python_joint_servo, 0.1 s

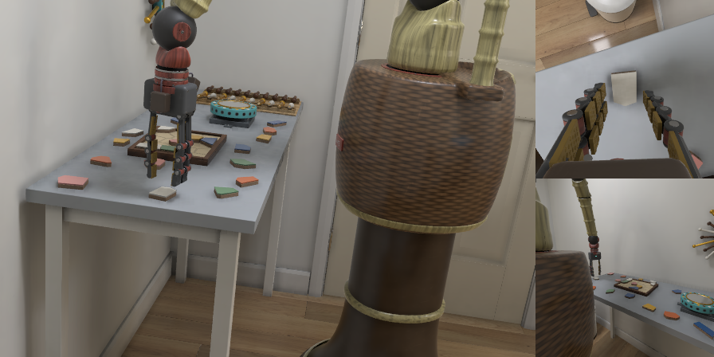R joints -20 44 20 89 -1 27 -40, 602 205 53, 0 -1 -100, 87 -49 1, 49. Torso joints 309. Base. Camera 601 1467 457, -15 -94 -30, -99 13 10
arm.servo_j([-0.346, 0.762, 0.352, 1.550, -0.016, 0.471, -0.700])
arm.gripper.move(0.049)
torso.move(0.309)
base.move(0.000, 0.000, 0.000)

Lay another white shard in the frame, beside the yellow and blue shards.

arm.servo_j([-0.352, 0.771, 0.350, 1.538, -0.014, 0.475, -0.713])
